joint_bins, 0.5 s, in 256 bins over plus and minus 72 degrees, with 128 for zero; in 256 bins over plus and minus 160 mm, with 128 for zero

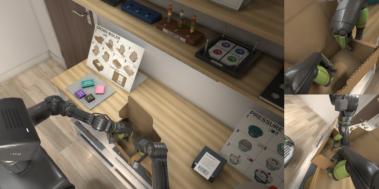R joints 44 42 -47 107 80 -71 -37, 436 -111 846, 7 3 -100, 12 99 4, 7, tips 16 31 123, 16 62 124, 6 44 69, -10 41 61, -22 40 56. L joints 53 29 -74 112 27 -70 60, 456 0 815, 4 -13 -99, -93 36 -8, 0, tips 14 -39 120, 24 -47 125, 3 -45 122, -10 -42 60, -21 -40 55. Torso joints 379. Base. Camera 73 -474 1876, 47 46 -75, 70 -72 0

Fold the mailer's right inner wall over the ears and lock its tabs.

118 133 137 127 142 140 114 0 129 134 126 129 122 126 128 128 126 128 128 126 128 129 126 128 128 128 128 128 128 128 0 128 128 128 127 129 127 128 128 128 128 128 128 128 128 128 128 128 128 128
